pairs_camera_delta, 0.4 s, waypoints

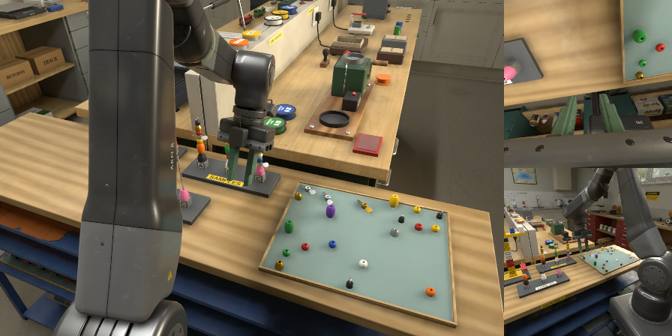R -26 20 787, -15 94 30, 87 27 -41, 30. Base. Camera 624, -3 -82 -58

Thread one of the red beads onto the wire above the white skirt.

position x=+129 y=+101 z=-4 rotation rx=+0.1 ry=-4.6 rz=-3.5
